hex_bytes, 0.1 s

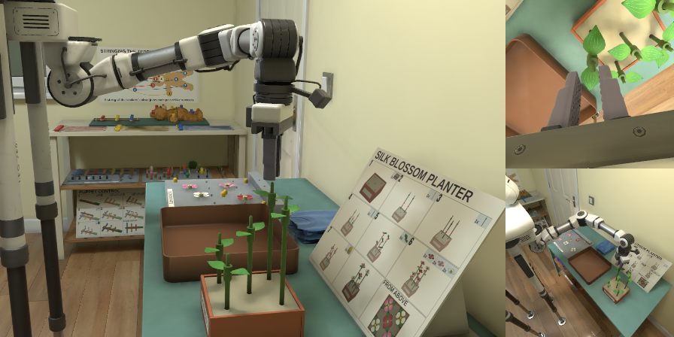R 38 203 833, 0 100 -1, -28 0 -96, 20. Base. Camera 466, 1 23 97, 100 -2 0

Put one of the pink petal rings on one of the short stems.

78E7447F28107F876CD0C800800800
